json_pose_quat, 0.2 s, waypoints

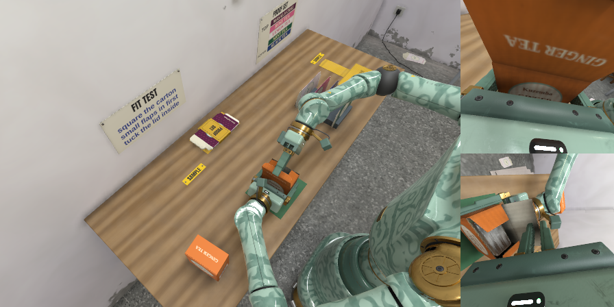R 463 143 170, -8 83 -55, -3 55 84, 12. L 465 95 64, 7 -97 -25, -100 -7 0, 103. Base. Camera 320 523 847, 36 -42 -83, -76 -65 0
{"right": {"position": [0.463, 0.143, 0.170], "rotation": [0.026, 0.031, -0.880, -0.474], "gripper": 0.012}, "left": {"position": [0.465, 0.095, 0.064], "rotation": [0.418, 0.578, -0.538, 0.449], "gripper": 0.103}, "base": [0.000, 0.000, 0.000]}

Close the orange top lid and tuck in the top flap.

{"right": {"position": [0.463, 0.144, 0.166], "rotation": [0.027, 0.026, -0.820, -0.572]}, "left": {"position": [0.464, 0.095, 0.062], "rotation": [0.421, 0.579, -0.536, 0.447], "gripper": 0.099}}
